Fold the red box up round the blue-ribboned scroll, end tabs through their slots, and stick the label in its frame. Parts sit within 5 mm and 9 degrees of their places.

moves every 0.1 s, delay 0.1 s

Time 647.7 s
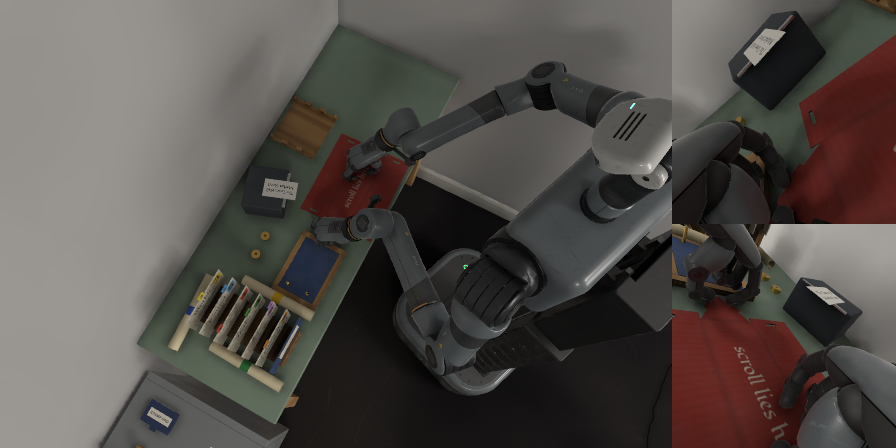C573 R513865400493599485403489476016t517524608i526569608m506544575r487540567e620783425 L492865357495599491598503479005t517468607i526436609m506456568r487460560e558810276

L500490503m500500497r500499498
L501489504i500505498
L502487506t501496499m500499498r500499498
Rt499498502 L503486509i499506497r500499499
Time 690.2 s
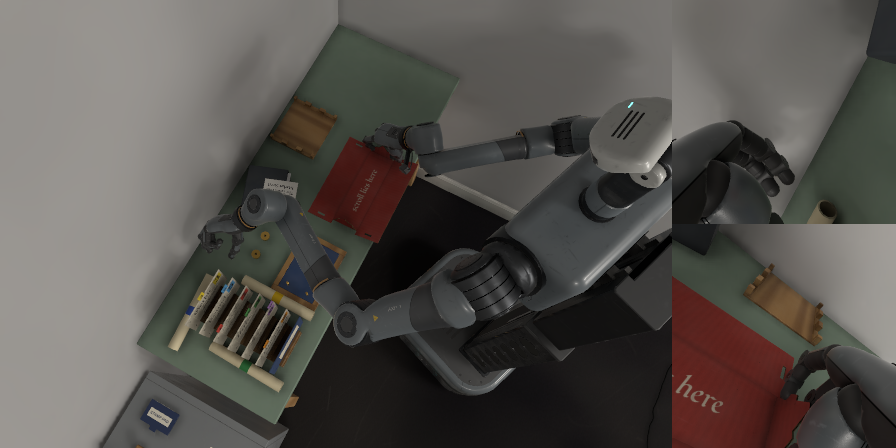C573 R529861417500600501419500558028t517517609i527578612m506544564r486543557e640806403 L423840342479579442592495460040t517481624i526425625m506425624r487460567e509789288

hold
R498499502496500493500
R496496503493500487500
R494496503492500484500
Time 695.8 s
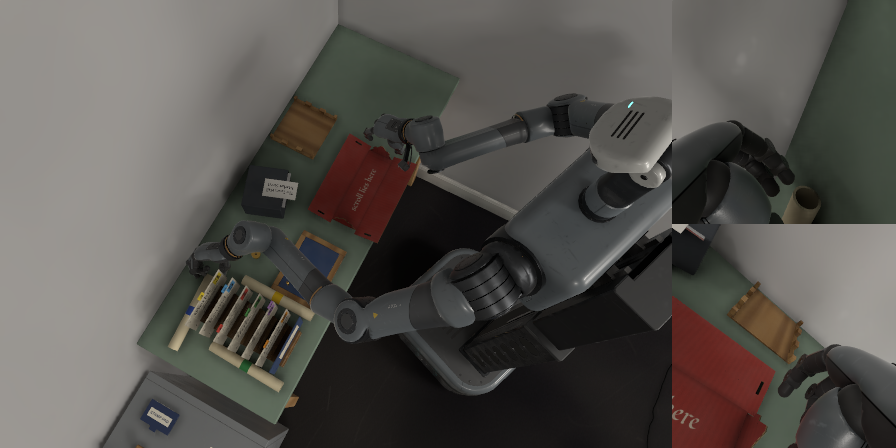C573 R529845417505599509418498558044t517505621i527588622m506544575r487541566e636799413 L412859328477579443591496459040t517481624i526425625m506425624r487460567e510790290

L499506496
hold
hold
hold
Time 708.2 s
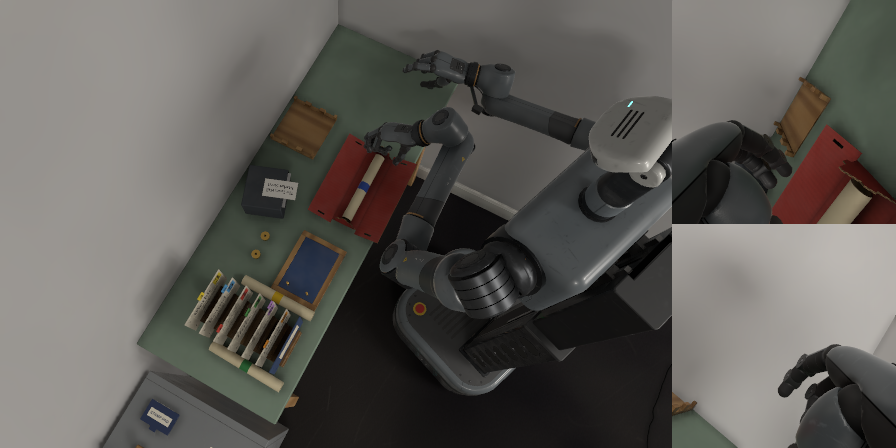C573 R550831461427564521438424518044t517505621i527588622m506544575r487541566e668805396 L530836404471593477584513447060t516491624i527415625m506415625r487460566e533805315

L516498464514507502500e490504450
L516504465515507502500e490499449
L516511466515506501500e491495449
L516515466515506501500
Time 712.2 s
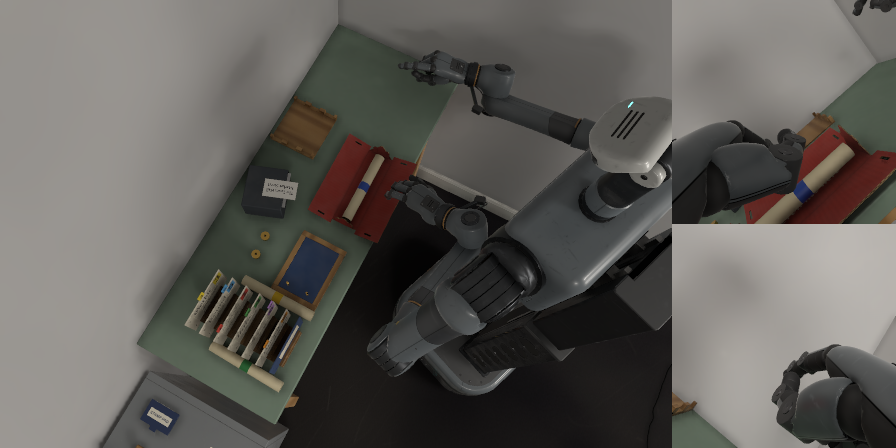C573 R551831461427565521438424518000t535577595i530610621m506540565r487538559e668805396 L544842376466591526571542444000t544432588i525435628m506450597r487447601e527800276

Lt488515495m500503491
Lt490504493i500498500m500501494r500501494
R498500498 L500502500t490504496i501492503m500500495r500500495
R486504487500496494500 L500510499500501500500t491503494
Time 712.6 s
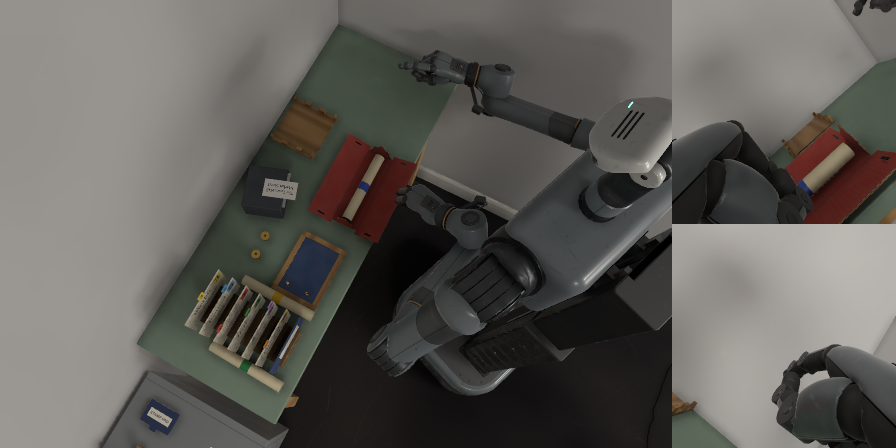C573 R550831461427565521438424518000t535577595i530610621m506540565r487538559e668805396 L544842376466591526571542444000t534454587i523461620m506457577r487460569e527800276

R473508475500491488500 L499516498500502500500t492504496i501489504
R468510470500489486500 L499512498t492504495
R468511469500489485500 Lt492504496i501487505
R468511469500490485500 Lt493504495
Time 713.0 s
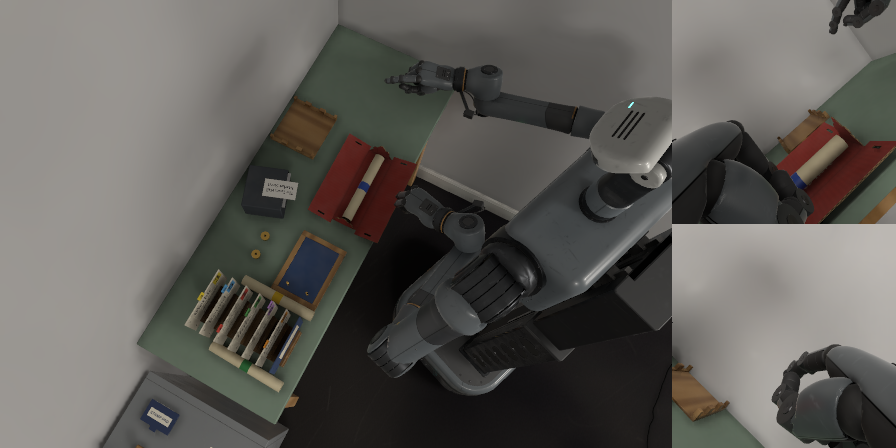C573 R539835450436576512424435508000t535577595i530610621m506540565r487538559e666797412 L543847376467590527570543443000t534456586i523463619m506456575r487460567e527800275

R468510470500490486500 Lt493504496
R468510470500489486500 Li501485506
R467510470500489485500 Lt493504496
R467511469500489485500 Lt493505496
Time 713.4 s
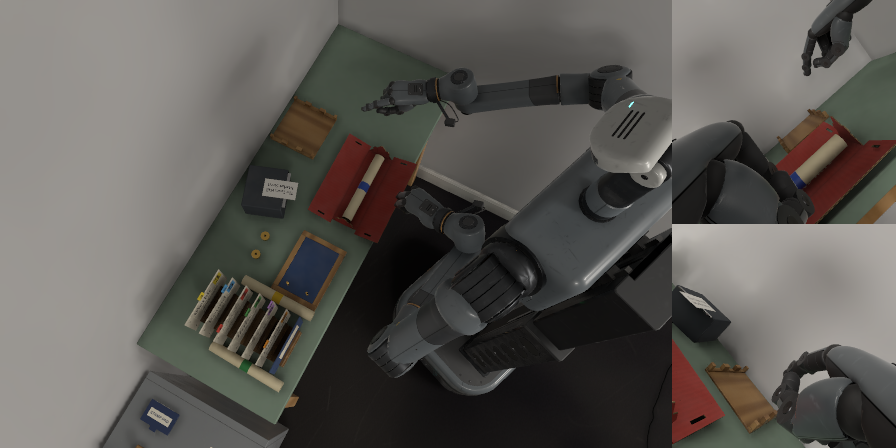C573 R525840435453588504412453495000t535577595i530610621m506540565r487538559e649780432 L544847376467590527570543443000t535456585i523464619m506456575r487460567e527800275

R467511469500489485500 Lt494505496
R467510468500489485500
R467510468500489485500
R467510468501489485500 Lt494505495i501484506
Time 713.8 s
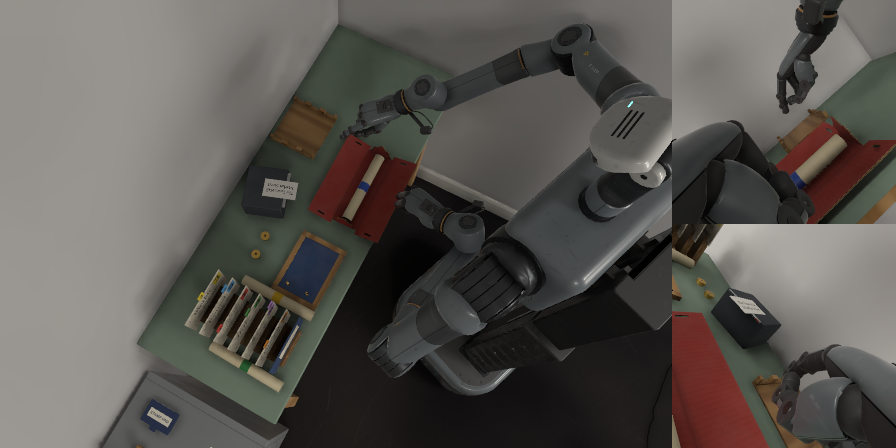C573 R512846421474597498406474479000t535577595i530610621m506540565r487538559e620762437 L544847376467591526570543443000t534458585i523460621m506456575r487460567e527800275

R468509470501490487500e437479476 Lt497503497
R480505482501494492500e464492481 Lt499501498i500497501e496498502
Lt498500498i500498500
Lt497499498i500499500
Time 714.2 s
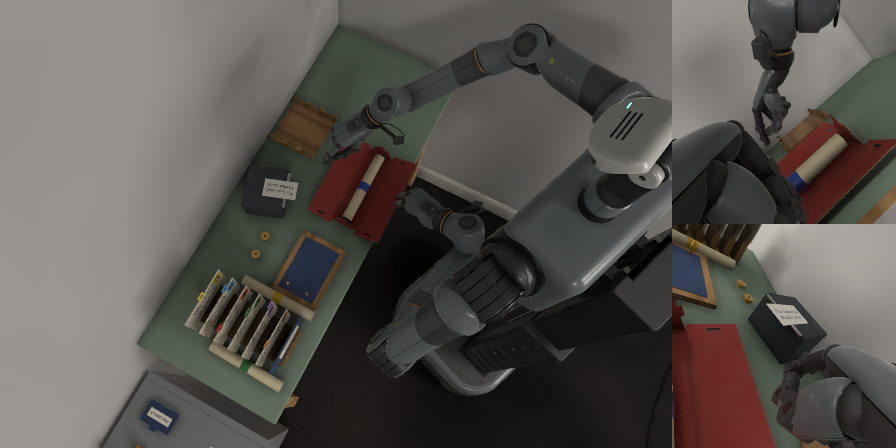C573 R501849411490599497406490468000t535577595i530610621m506540565r487538559e602756430 L543847375467591527570543443000t529459582i524451624m506456575r487460567e526800276

hold
Lt500500499
Lt500500499
R499500498 L499500499
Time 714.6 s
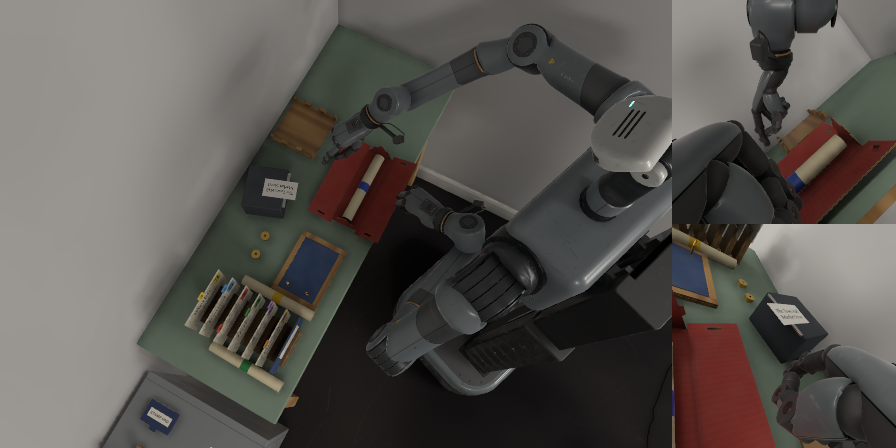C573 R502849411490599497406489468000t535577595i530610621m506540565r487538559e603757430 L544847376467591527570543443000t526459582i523454623m506456575r487460567e526800276

Lt500499499
R500500499 Lt500499498
Li500497501
Lt500499498
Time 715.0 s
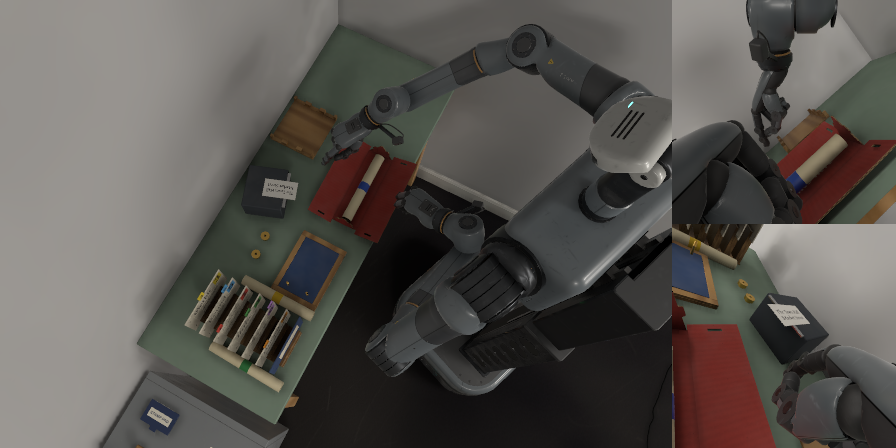C573 R502849411490599497406489468000t535577595i530610621m506540565r487538559e603757430 L543847376467591527570542443000t527459581i523454623m506456575r487460567e526800276

hold
R501510500 L499509500t500499498i500498500
R502527501 L498526500t500499498
R503535501 L497533501
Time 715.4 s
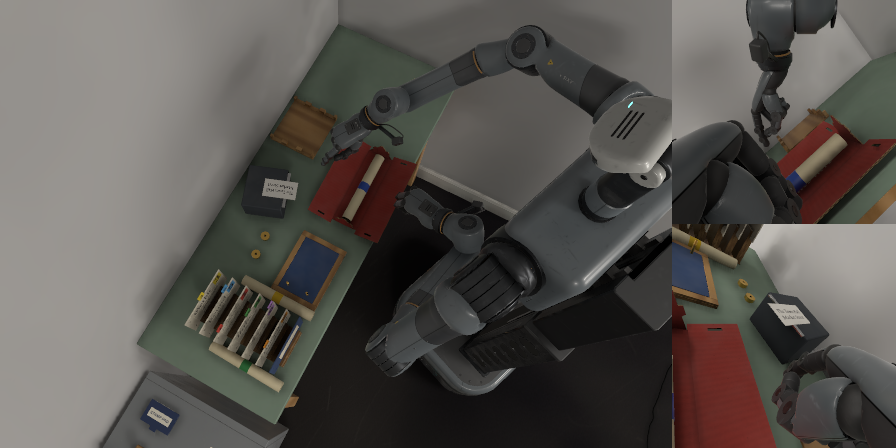C573 R502853410490599497406490468000t535577595i530610621m506540564r487538559e603762428 L543850375467590527570543443000t527458581i523454624m506456575r487460567e527800276

R501530501 L498528501
R501519500 L498518501
R502508499 L496507501
R502501498 L496501502
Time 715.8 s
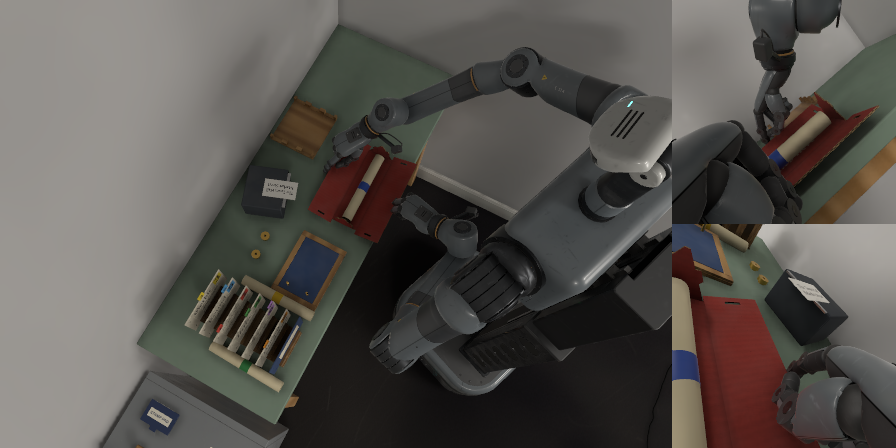C573 R503864411490599497406489468000t535577595i530610621m506540565r487538559e603770424 L542861376467591526570542443000t527458581i523454623m506456575r487460567e528801277

hold
L499500501
hold
hold
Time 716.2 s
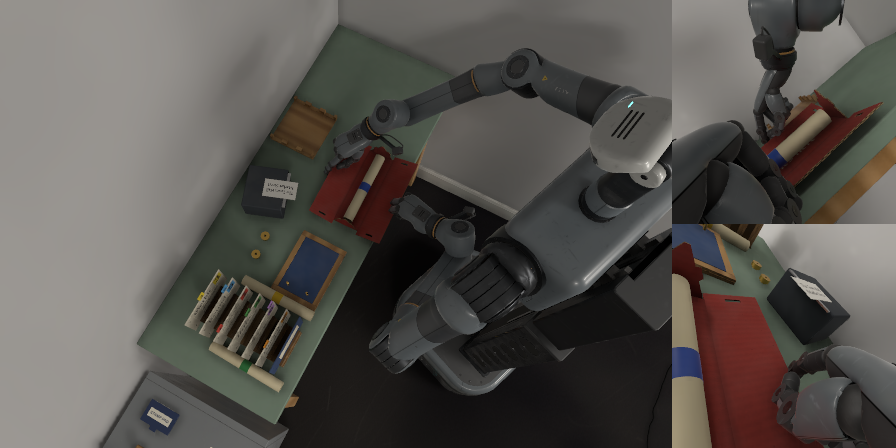C573 R503864410490599497406489468000t535577595i530610621m506540565r487538559e603770424 L541861377467591527570542443000t527458581i523454623m506456575r487460567e528801277

hold
hold
R501499501 L501500500
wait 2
R500500500
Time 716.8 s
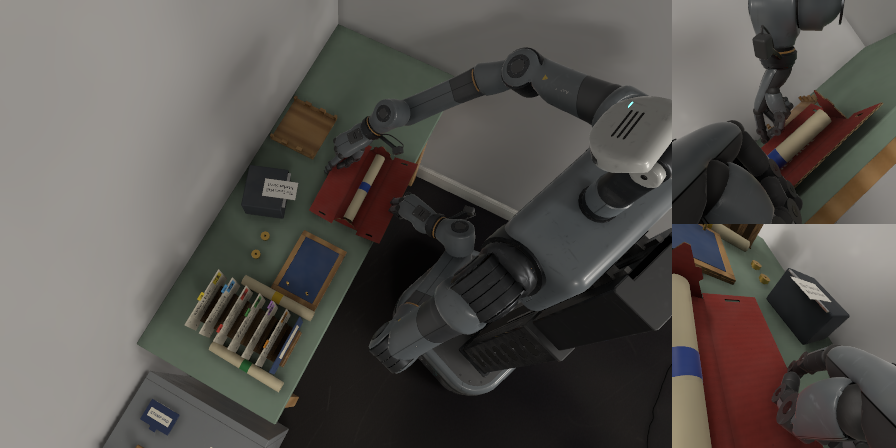C573 R503864411490599497406489468000t535577595i530610621m506540565r487538559e604770424 L541861377467591527570542443000t527458581i523454623m506456575r487460567e528801277

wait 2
R502500499 L499499501
R503500499 L498499501
R503497499500500499500 L497497501
R503495498 L497495501
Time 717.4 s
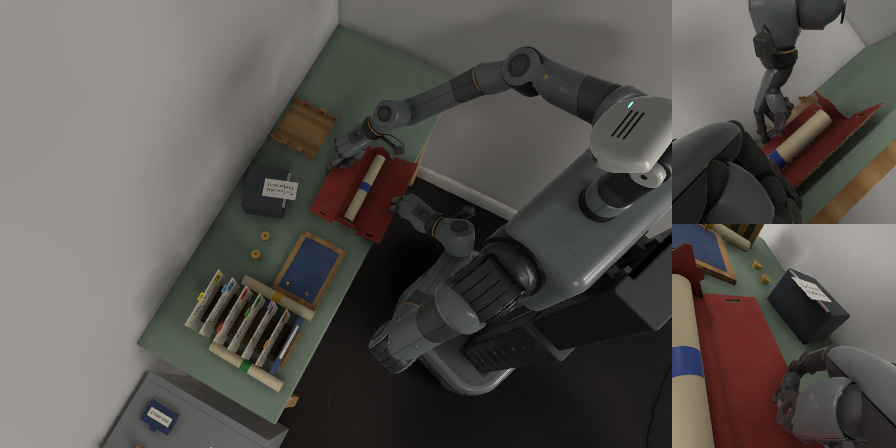C573 R504863410490599497406489468000t535577595i530611621m506540565r487538559e604770425 L541860377467591526570542443000t527458581i523454623m506456575r487460567e528801277

R503493498499500498500i500499500 L496494502e493497501
R504492498498500498500 L496493502
R505491497498500498500 L494492503500500500500
R506491496499500497500i500497501 L493490504i500496502
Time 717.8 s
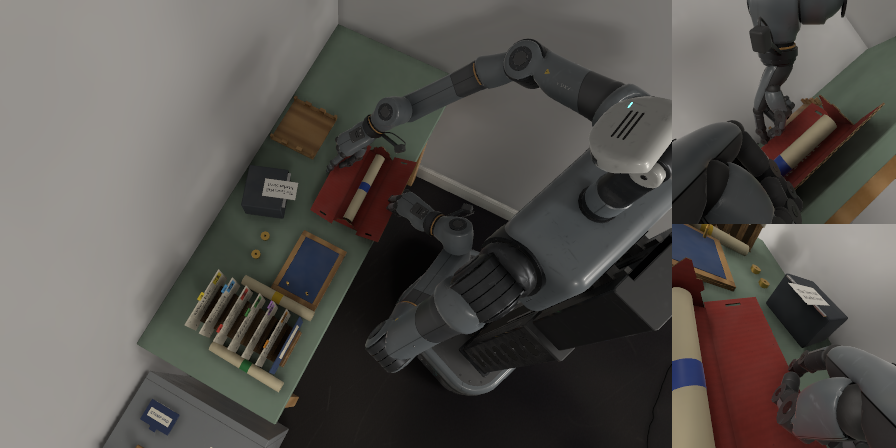C573 R505860410492600495405491469000t535577595i530612620m506540565r487538559e604765427 L539858377467591527570542443000t527458581i523455623m506456575r487460567e526800278

R508490496499499497500 L491490505
R509490495499499497500 L490491505
R510491494499499498500i500495502 L488492506t500499498
R512493493 L487492506
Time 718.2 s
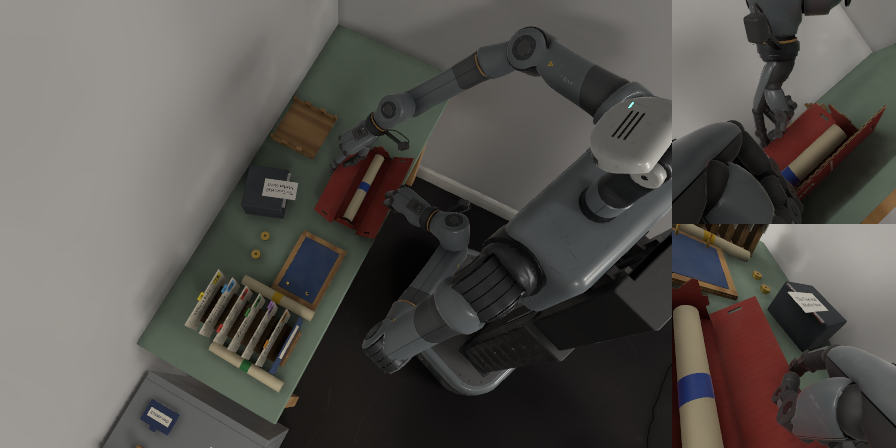C573 R509855408496600494405494469000t535577595i530612619m506540564r487538559e604757431 L536853380467591527570542443000t527458581i523458621m506456575r487460567e524799277

R513494493i499494502 L486493507
R513496493 L486495507i501491503
R513497493 L486496507t500499499i501492503
R514498493499499498500i499494503 L486496507501500501500t498499499
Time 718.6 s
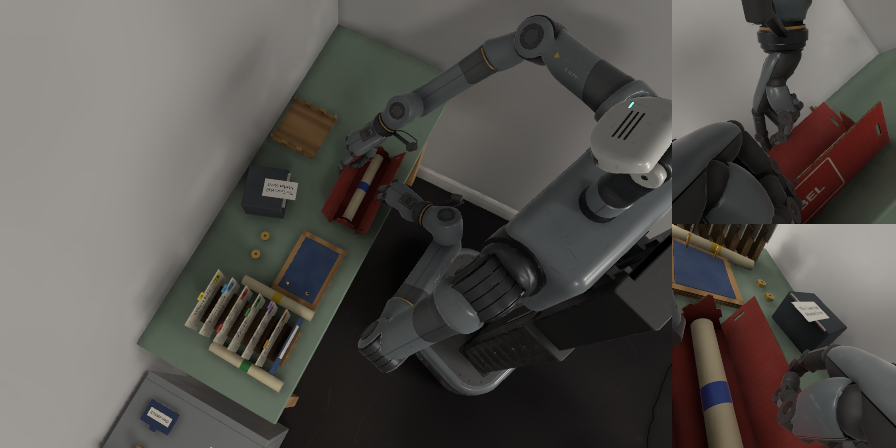C573 R514852405496600493405494469000t535577595i530611620m506540564r487538559e607752434 L530850382467591527570542443000t527457581i523454623m506456575r487460567e521797278

R513499493498499495500 L487499506503500504500i501493503
R511500494497499493500 L488501506505500506500t497499500i500496502
R510501495497499492500 L490503505506500507500i500499501e497499506
R509500496497499492500 L491503505505500506500i500497501e497500506
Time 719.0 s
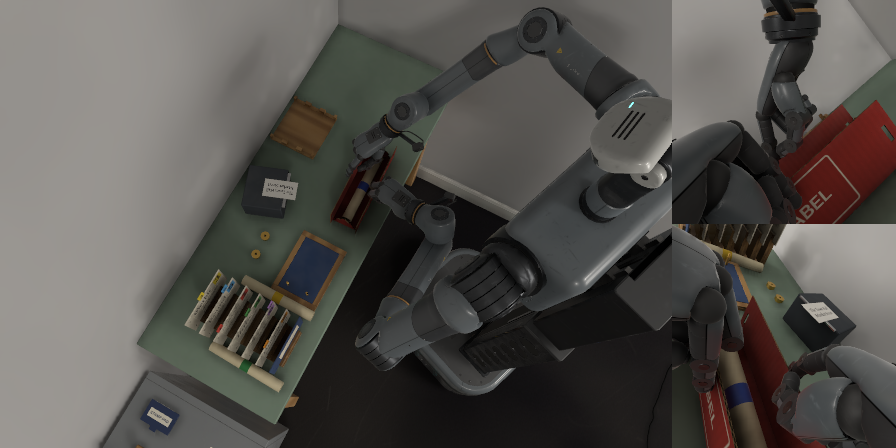C573 R519851403503599490405500469000t535577595i529608622m506540564r487538559e607748435 L526850384461587532567550445000t524456581i524451625m506456575r487460567e521797279

R505500498498499495500i500497501 L495502503503500504500i500497501
R502501499499500498500 Li500497501
Li500497501
Ri500498500
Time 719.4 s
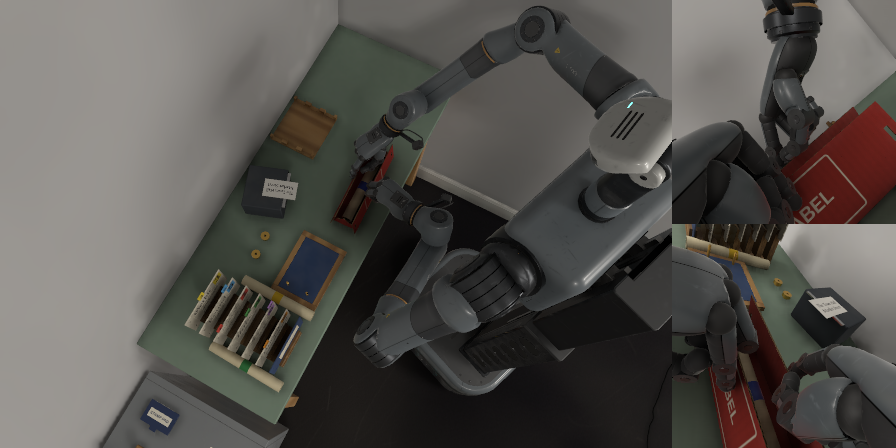C573 R521851402509599487405504469000t535577595i529608622m506540564r487538559e605746434 L524850385457583535565555447000t523456581i524452624m506456575r487460567e520797280

Li500498501
Ri500499500
R501500499500499499500i500500499 L498500501501500501500
R504500498498500496500 L495502502503500503500
R506500497497500494500 L494503503504500505500i500498500
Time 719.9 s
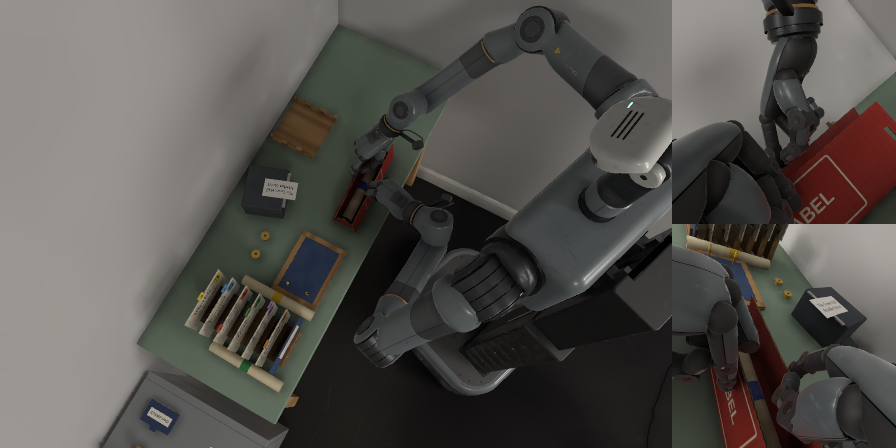C573 R522851402510599487405505468000t535577595i529608621m506540564r487538559e604745433 L523850386456582536564557448000t523456581i523453624m506456575r487460567e520797280

R505500497498500495500i500497501 L495503503504500505500
R504500497498500496500i500498501 L495503502503500504500i500499501
R504501497498499497500 L496503502i500497502
R503501498i500497502 L497502501501500501500i500498501
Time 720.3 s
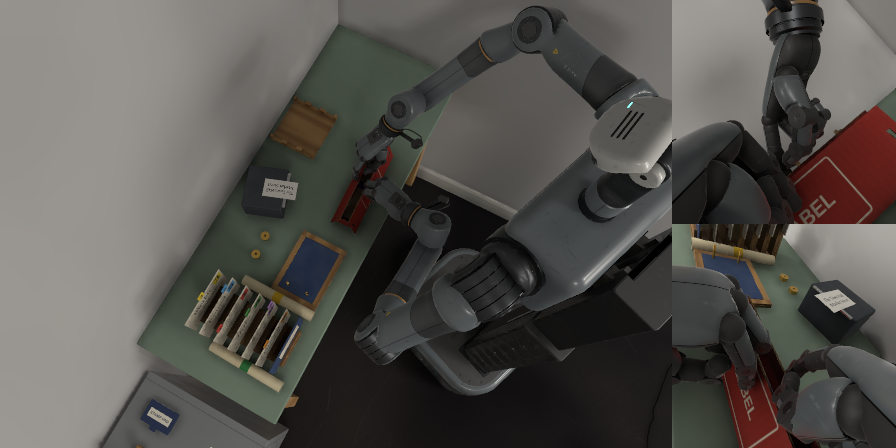C573 R524851401517597484406511469000t535577595i529609620m506540564r487538559e602743433 L521851387451578540560563451000t523456581i523453623m506456575r487460567e520798282

Ri500497502 Li500499500
Ri500498501 L499500501i500498500
Ri500499501 Li500496501
hold
R502501499i500500501 L498500501
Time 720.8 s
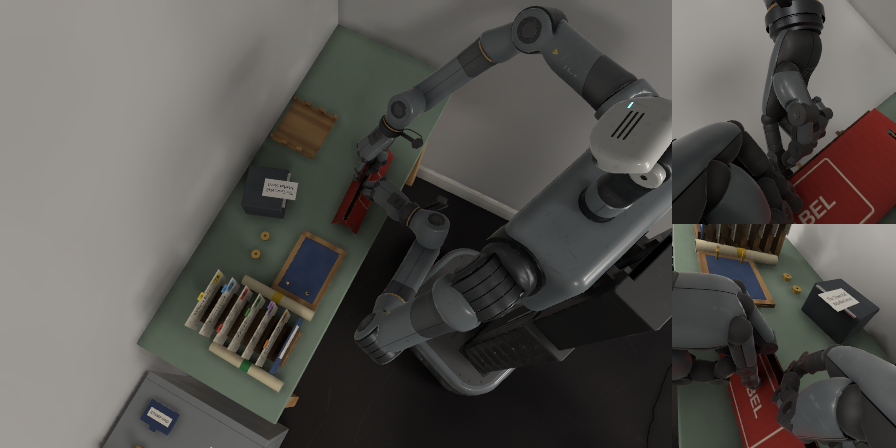C573 R524851400518597483406512468000t535577595i529610621m506540564r487538559e602743433 L520851387450577540560564452000t523457581i523454623m506456575r487460567e520798282

R504502498i500501500 L496501502i500495501
R506502497i500498500 L494502503
R506502496500499499500i500495501 L493502503
R505502495i500495501 L494502503
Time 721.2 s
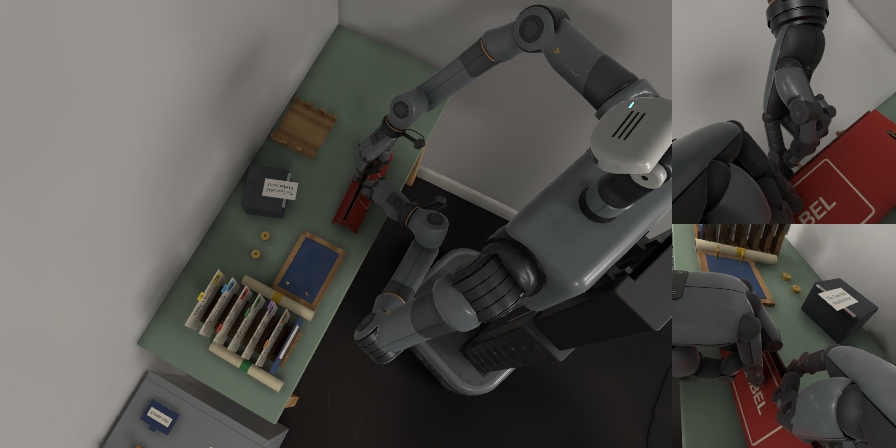C573 R526851400517597483405511470000t535577595i530614619m506540564r487538559e603743433 L519852388451577541560564452000t523457581i523455623m506456575r487460567e520798282

L495501502
Ri499494502
L497501502500500501500
hold
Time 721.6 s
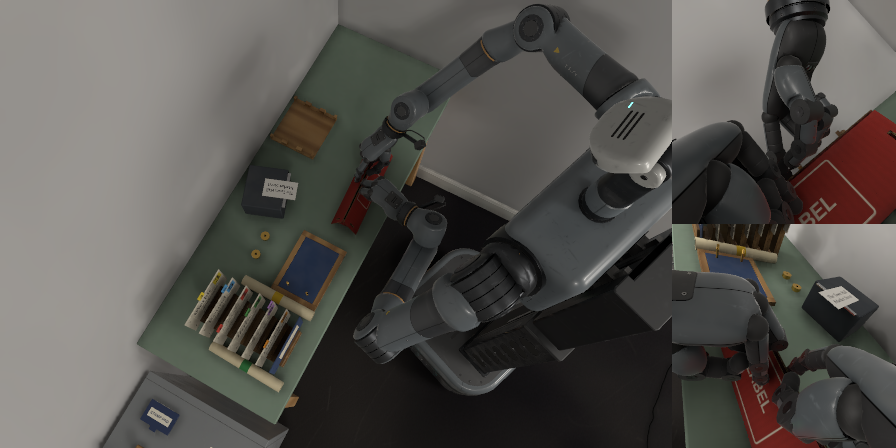C573 R526851400517597483405512470000t535577595i530615618m506540564r487538559e603742433 L519852388451577541560564451000t523457581i523456623m506456575r487460567e520798282

Ri499493503 Li501493502
Li501492502
R502501498i499492503 L498501501
R498501499i499491504 L501501499
R493497501i499490504 L506496497i501491503
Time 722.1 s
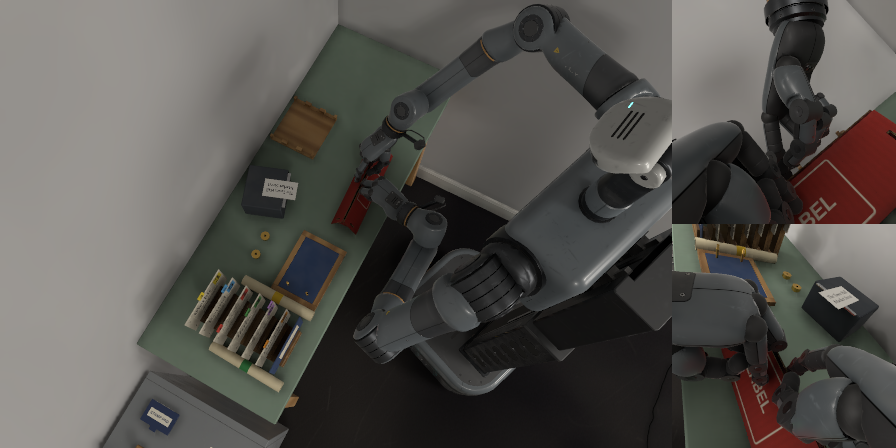C573 R526851400518597483405512470000t535577595i530614619m506540564r487538559e603742433 L519852388450577541559564451000t523457581i523455623m506456575r487460567e520798282

R486485506i499490504 L514484493i501491503
R483472509i500496501 L518473491i500497501e499497492
R486463507i500503499 L514466493i500503499e496495493
R492468503i501506498 L508469496i500506498e496495495
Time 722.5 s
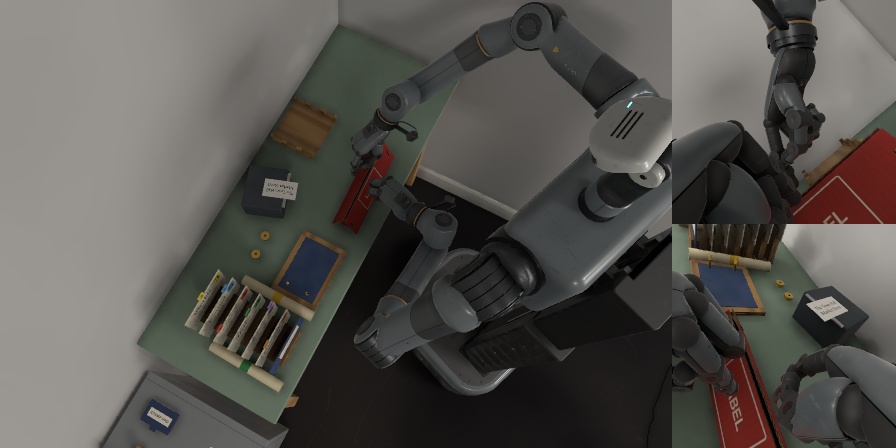C573 R520841403518597483406512468000t535577595i529605622m506540565r487538559e600736432 L525841385450577541559564451000t523456581i524449625m506456575r487460567e519797279

R497483501 L504483498
R499496501
hold
hold
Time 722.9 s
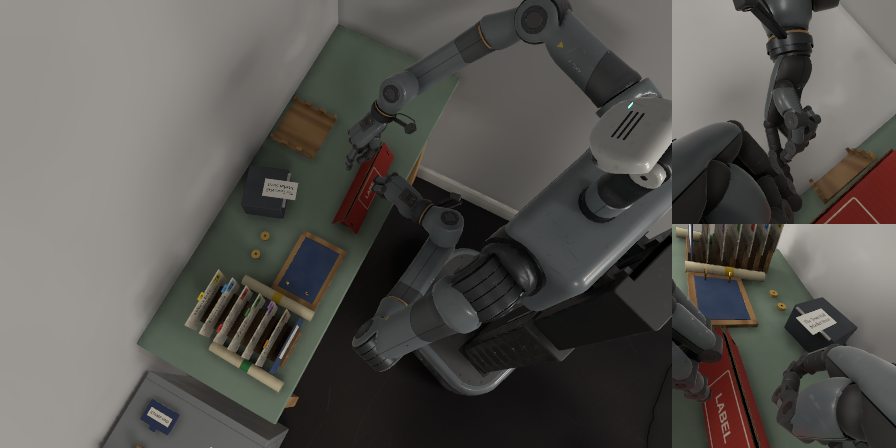C573 R519837403518597483406512468000t535577595i529609621m506540564r487538559e600733431 L526837384450577541559564451000t523456581i523453624m506456575r487460567e519796278

hold
hold
Lt500500505i500494502
Lt499505522i502477505
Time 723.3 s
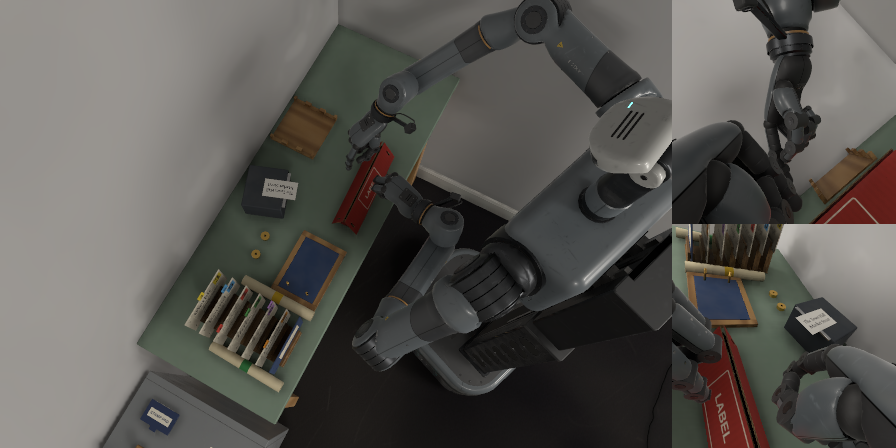C573 R519837403518597483406512468000t535577595i529609621m506540564r487538559e600733431 L526837384450576541559564451000t523456582i524451624m506456575r487460567e519796278

Lt496525539i504459503
Lt495548536i505452498
Lt495550518
Lt498532502i502479495
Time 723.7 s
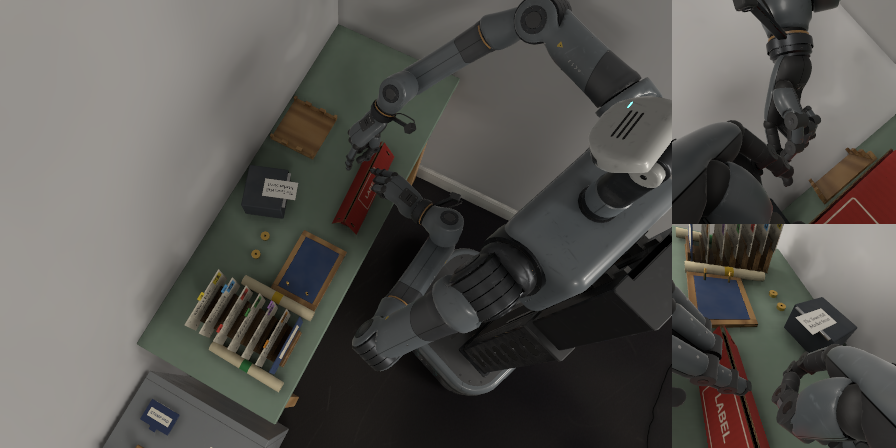C573 R519837403518597483406512468000t535577595i529609621m506540564r487538559e600733431 L526837384450577541559564451052t518498625i528402626m506456575r487460567e519796278

Lt499514498
Lt500506499
hold
Rt500499500
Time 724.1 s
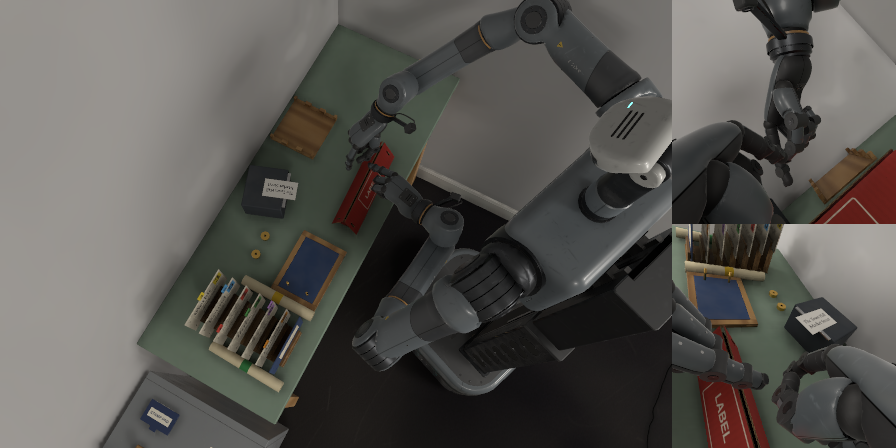C573 R519837403518597483406512468000t535577595i529609621m506540564r487538559e600733431 L526837384450577541559564451070t517513622i529397625m506456575r487460567e519796278

Rt500490511m500499507r500499502
Rt496466526i500499501m500504531r501495516
Rt490441529i500497502m500527552r500516551
Rt483424516i499494503m500560549r497550559
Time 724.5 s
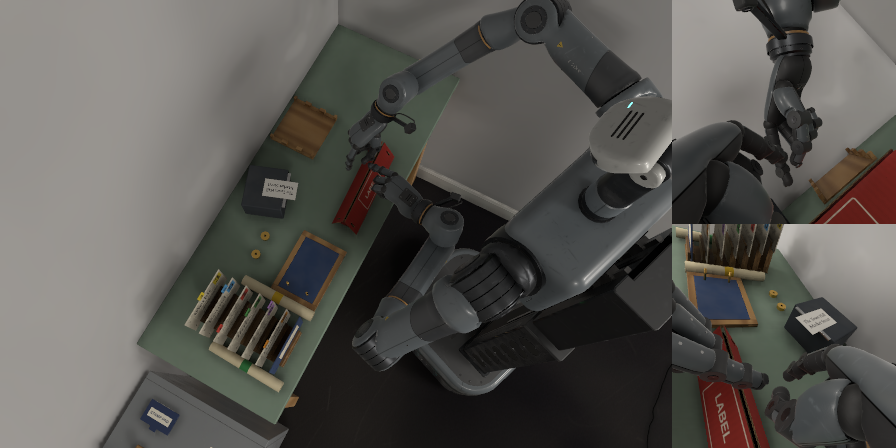C573 R519837403518597483406512468013t532547619i529609622m506544597r488533582e600733431 L526837384450577541559564451070t517513622i529397625m506456575r487460567e519796278

Rt487449505i500496502r495567540
Rt491467496i500499500m500534507r495554512
Rt496485496i500501500m500517500
Rm500511500r499511498
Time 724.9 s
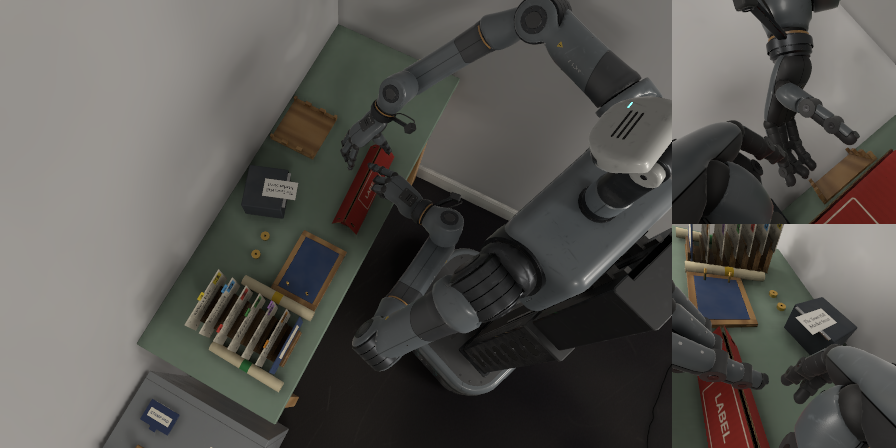C573 R519837403518597483406512468096t518491623i529606623m506600625r482603622e600733431 L526837384450577541559564451070t517513622i529397625m506456575r487460567e519796278

hold
hold
R503499502497507502500t500505502i499495502m500494500r500495500 Lt500494502i500505501
R507498505493514503500t500511502i499489502m500488500r501489500 Lt500488502i499510501
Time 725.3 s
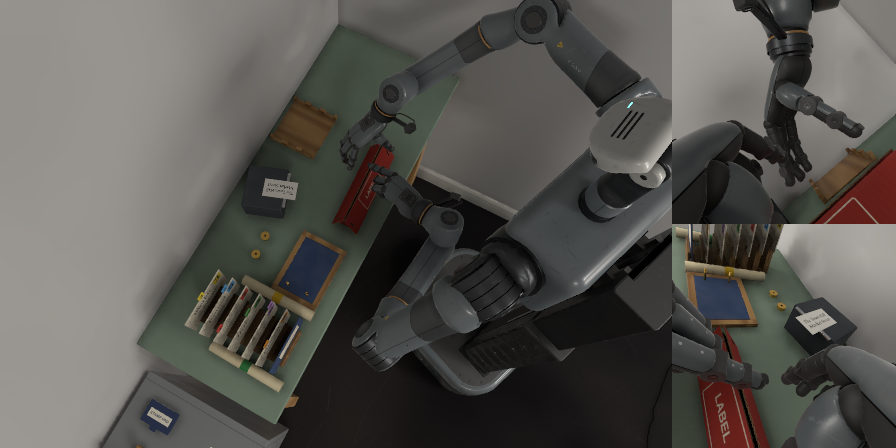C573 R519837403518597482406512469096t517487622i529606623m506607625r482607621e600733431 L526837384450577541559564451069t517512622i529397625m506456575r487460567e519796278

R509498506492517504500i499489501r501489500 Lt500487501i499510500
R508499506493517504500i500496499m500496499r500496500 Lt500488500i500507499
R508499505493516503500t500503500i500498500m500497500r500497500 Lt499491500i499506499
R507499505492516503500t500504500m500499500 Lt499489500i499509500
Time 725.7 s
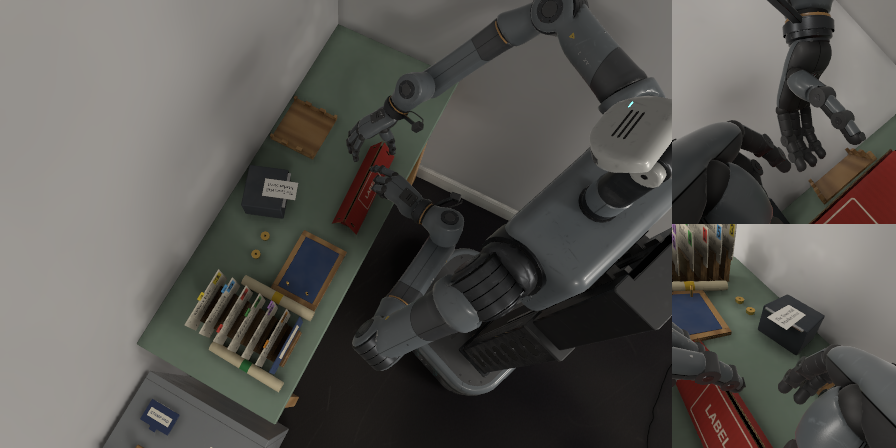C573 R522836405505594467400504496081t517498624i528595625m506596624r483596621e612736439 L526837384450577541559564451046t517496624i527411625m506456575r487460567e519796278

R507499504492516504500t500500499i500499500m500498500 Lt500488500i499510500
R508499504493515504500t500503500i500498500 Lt500490500i499510500
R505499503496510502500t500509501i500495500m500496500 Lt500492500i499511500
R502500501t500499500i500501500m500500501 Lt500494500i499505500
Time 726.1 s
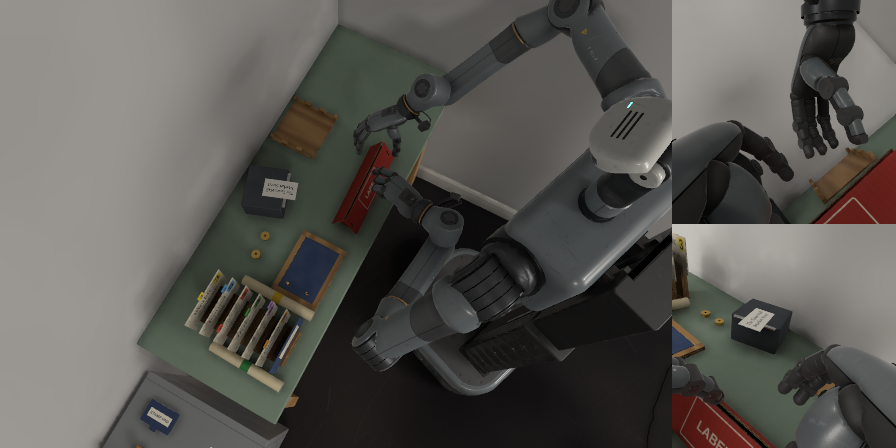C573 R524835407493591458401500517073t517503624i528592625m506593625r483594621e622741442 L526837384450577541559564451027t517483624i526424625m506456575r487460567e519796278

Ri500502500m500501500 Lt500503499i500503499
Lt500496499i499508498m500500499r500499499
Lt500498500i500502500m500500499r500499500
Lt501495500i500503500
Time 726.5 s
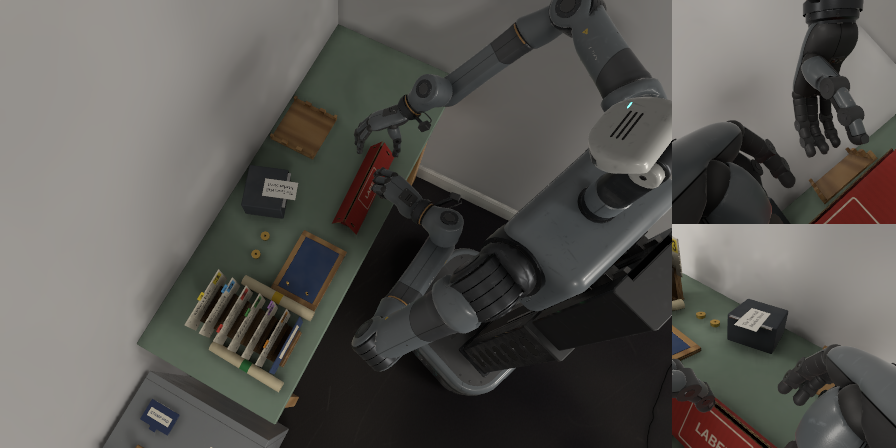C573 R524835406493591458401500517078t517500624i528594625m506594625r483594621e622741442 L526837384450577541559564451020t517480623i526431624m506456574r487460566e519796278

L498490496t500499500i500497500m500500501r500500501
L494472487i500498500
L490460481
L489456479e485475479
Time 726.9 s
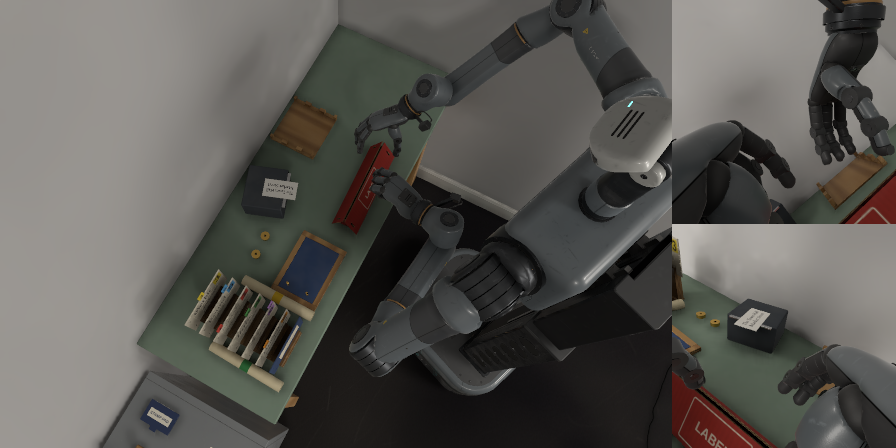C573 R524835407493591458401500517078t517500624i528594625m506594625r483594621e622741442 L524826380450577541559564451020t517479623i526428625m506456575r487460567e516791272

L490457480e485473480
L490457481e487472480
L493467485e492477485
L497484493
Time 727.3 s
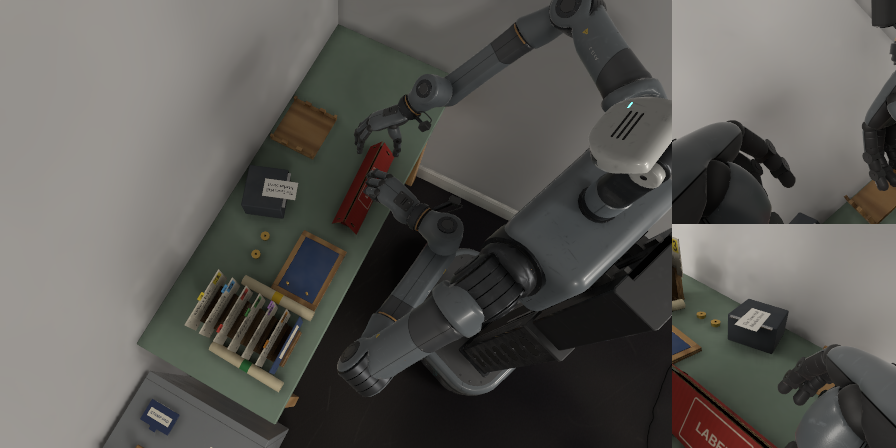C573 R524835407493591458401500517078t517500624i528594625m506594625r483594621e622741442 L520810372451577541559564451020t517479623i526428625m506456575r487460567e511781265

hold
hold
hold
hold
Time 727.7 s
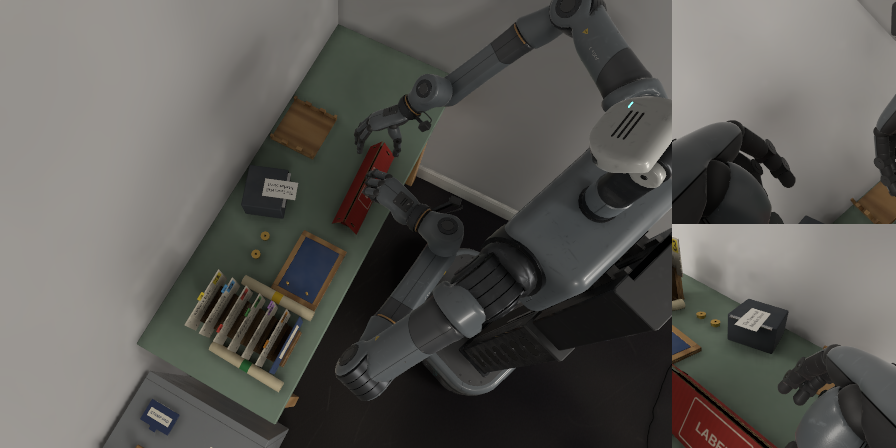C573 R524835407493591458401500517078t517500624i528594625m506594625r483594621e622741442 L520808371450577541559564451020t517479623i526428625m506456575r487460567e510778264

hold
L500501500
L499503501497502502500
L497505503494504505500e500500499
L496508505491506507500e502501498
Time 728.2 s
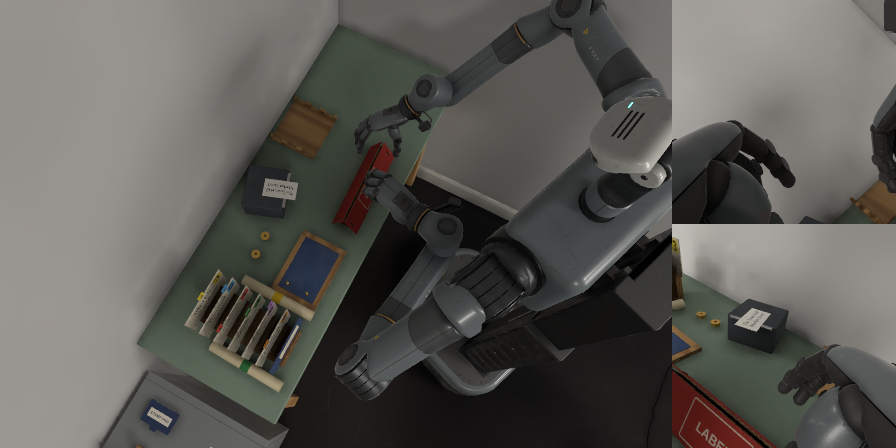C573 R524835407493591458401500517078t517500624i528594625m506594625r483594621e622741442 L519809372449576539555564447020t517479623i526428625m506456575r487460567e510778264

L495510506488508509500e502501497
L492512507486511512500e501498497
R500500500 L490515508484513514500e501498496
L487517508481514516500e502499496
